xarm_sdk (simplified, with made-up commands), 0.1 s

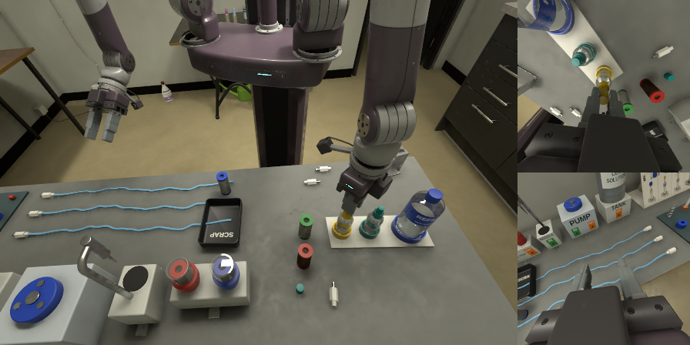R 457 -297 201, 83 12 -54, 14 -99 0, 47. L 389 376 136, 1 0 -100, 91 -42 1, 17. Base. Camera 730 337 596, -58 -32 -75, -41 91 -7
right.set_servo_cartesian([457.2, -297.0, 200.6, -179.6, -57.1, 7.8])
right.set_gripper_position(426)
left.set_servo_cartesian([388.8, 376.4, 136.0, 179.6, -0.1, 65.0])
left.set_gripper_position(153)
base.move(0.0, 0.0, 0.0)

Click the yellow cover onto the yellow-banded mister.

right.set_servo_cartesian([457.2, -297.0, 200.6, -179.4, -57.1, 7.7])
left.set_servo_cartesian([388.7, 376.2, 131.5, 179.6, -0.1, 65.0])
left.set_gripper_position(0)
